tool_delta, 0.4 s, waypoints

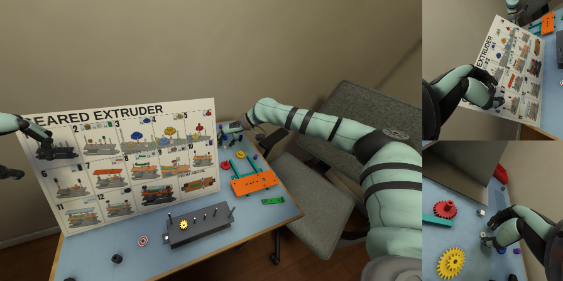R 111 450 433, 0 100 1, -98 -1 17, 26, tips 13 20 105, 20 59 105, 5 59 105. L -261 228 145, 0 100 1, -35 1 -94, 28, tips 13 -19 104, 20 -60 106, 5 -60 105. Base. Head -21 29. Camera 482, 8 71 70, 99 -11 0

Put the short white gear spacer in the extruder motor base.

R499499519501501500488t500507500i500495500m500493500 L500500500500500500501t500500500i500499500m500500500 B500500500
